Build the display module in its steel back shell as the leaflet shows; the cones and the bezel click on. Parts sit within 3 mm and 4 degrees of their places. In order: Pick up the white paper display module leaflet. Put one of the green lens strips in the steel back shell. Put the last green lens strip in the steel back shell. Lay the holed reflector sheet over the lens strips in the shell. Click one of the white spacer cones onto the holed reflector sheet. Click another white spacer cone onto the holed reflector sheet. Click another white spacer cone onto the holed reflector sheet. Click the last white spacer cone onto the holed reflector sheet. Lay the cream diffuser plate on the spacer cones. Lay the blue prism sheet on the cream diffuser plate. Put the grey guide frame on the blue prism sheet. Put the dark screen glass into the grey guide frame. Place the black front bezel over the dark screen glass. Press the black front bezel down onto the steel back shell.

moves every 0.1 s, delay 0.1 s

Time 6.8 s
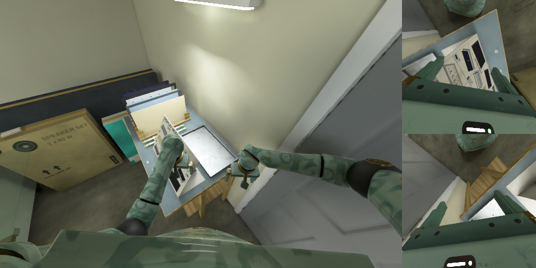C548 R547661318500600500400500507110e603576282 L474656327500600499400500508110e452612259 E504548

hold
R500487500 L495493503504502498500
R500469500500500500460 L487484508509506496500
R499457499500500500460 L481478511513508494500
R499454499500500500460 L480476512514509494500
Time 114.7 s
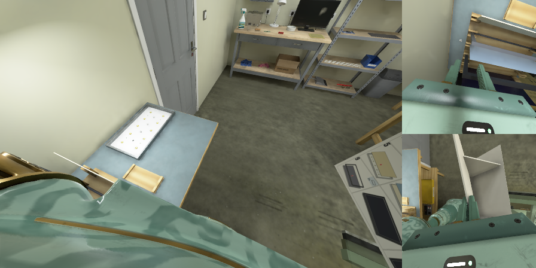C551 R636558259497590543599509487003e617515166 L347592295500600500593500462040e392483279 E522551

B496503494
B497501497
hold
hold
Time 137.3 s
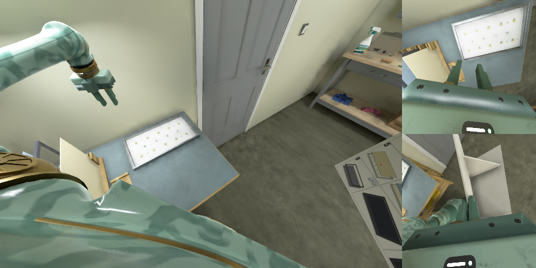C551 R636558259497590543599509487003e617514166 L410586360500600504599500512034e376538294 E522551

B517482559
B518480565
B519479570
B521478574
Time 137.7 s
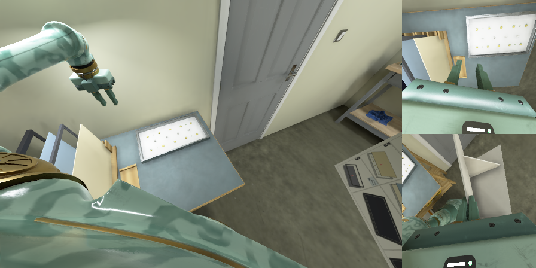C551 R636558259497590543599509487003e617515166 L409586360500600504599500512034e376537294 E522551

B522477577
B523476580
B523476581
B523476581
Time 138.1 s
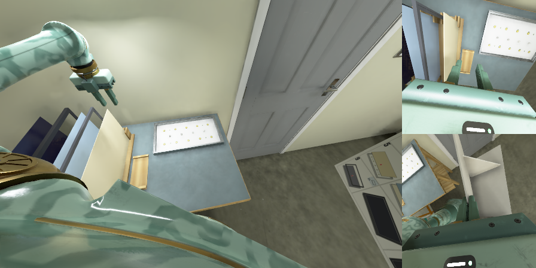C551 R636558259497590543599509487003e617515166 L409586360500600504599500512034e376537294 E522551

B522476579
B522477577
B521478573
B519479568
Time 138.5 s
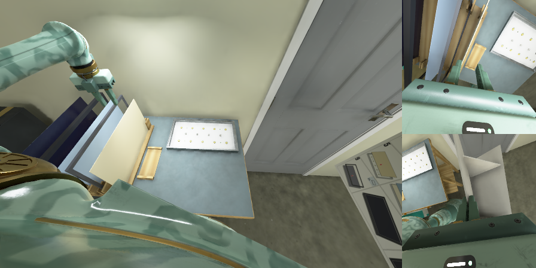C551 R636558259497590543599509487003e617515166 L409586360500600504599500512034e376537294 E522551

B518480563
B516482558
B514485551
B512487542
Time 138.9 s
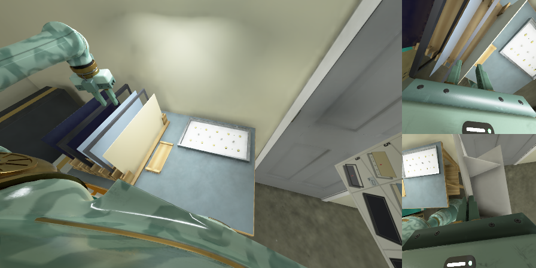C551 R636558259497590543599509487003e617514166 L409586360500600504599500512034e376537294 E522551

B509490534
B507492525
B504495516
hold
